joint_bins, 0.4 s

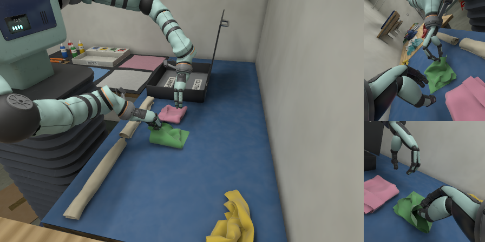R joints 54 24 -92 97 16 -71 143, 405 55 58, 12 42 -90, 99 -1 13, 0, tips 14 37 103, 17 46 105, 3 46 104. L joints 63 54 -86 84 131 -41 -53, 469 164 102, 0 -4 -100, -17 98 -4, 30, tips 13 -18 105, 18 -60 105, 3 -61 105. Torso joints 356. Base. Camera 662 -528 527, -21 79 -58, 97 25 0

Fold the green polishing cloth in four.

137 109 122 122 156 83 110 0 128 128 128 128 128 128 128 128 128 129 129 128 129 128 128 129 97 128 128 128 128 128 128 128 128 128 127 128 128 128
